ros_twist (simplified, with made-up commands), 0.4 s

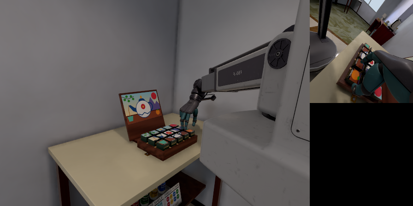R 570 -75 84, -2 0 -100, -37 93 1, 72, tips 15 10 122, 23 95 121, 8 100 123, -9 32 78, -18 32 70. Base. Camera -142 427 390, 90 -38 -22, -38 -92 4

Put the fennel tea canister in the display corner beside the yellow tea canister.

twist: {linear: {x: 0.024, y: -0.051, z: 0.190}, angular: {x: 0.01, y: -0.03, z: -0.57}}
gripper: {position: 0.061}
thumb: {thumb_x: 0.000, thumb_y: 0.000, thumb_z: 0.000}
index: {index_x: 0.000, index_y: -0.032, index_z: 0.007}
middle: {middle_x: -0.005, middle_y: -0.055, middle_z: 0.004}
ring: {ring_x: 0.000, ring_y: 0.000, ring_z: 0.000}
little: {little_x: 0.000, little_y: 0.000, little_z: 0.000}
cmd_vel: {linear: {x: 0.000, y: 0.001}, angular: {z: 0.000}}
